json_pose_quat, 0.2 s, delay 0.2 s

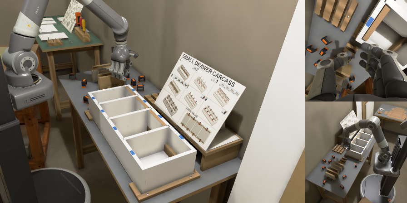R 535 -152 190, 8 2 -100, -97 -21 -8, 23, tips 0 -24 175, 30 23 178, 0 22 178, -30 22 178. Base. Camera -378 -1221 835, 64 58 -50, 69 -72 5
{"arm": {"position": [0.535, -0.152, 0.190], "rotation": [0.032, -0.778, 0.627, -0.025], "gripper": 0.023, "thumb": [0.000, -0.024, 0.175], "index": [0.030, 0.023, 0.178], "middle": [0.000, 0.022, 0.178], "ring": [-0.030, 0.022, 0.178]}, "base": [0.000, 0.000, 0.000]}

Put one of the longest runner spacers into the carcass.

{"arm": {"position": [0.556, -0.096, 0.178], "rotation": [0.029, -0.863, 0.504, -0.016], "index": [0.030, 0.022, 0.178], "ring": [-0.030, 0.023, 0.177]}}
